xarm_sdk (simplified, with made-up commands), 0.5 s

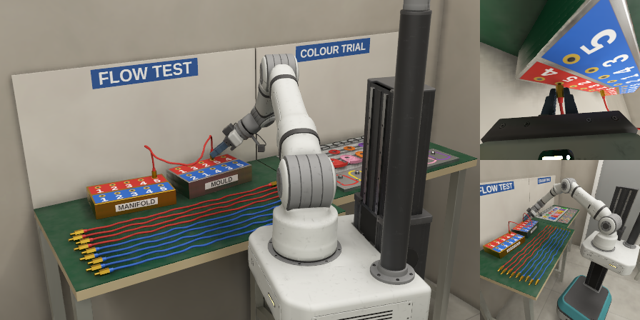R 119 -740 887, 71 -31 -64, 39 92 -1, 14. Base. Camera 451 1033 1532, -22 -91 -35, -97 24 -2
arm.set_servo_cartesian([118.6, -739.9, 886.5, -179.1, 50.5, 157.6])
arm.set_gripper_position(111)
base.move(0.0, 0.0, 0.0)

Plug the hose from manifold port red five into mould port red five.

arm.set_servo_cartesian([119.5, -739.9, 864.6, -179.6, 48.8, 157.3])
arm.set_gripper_position(3)
base.move(0.2, 0.0, 0.0)
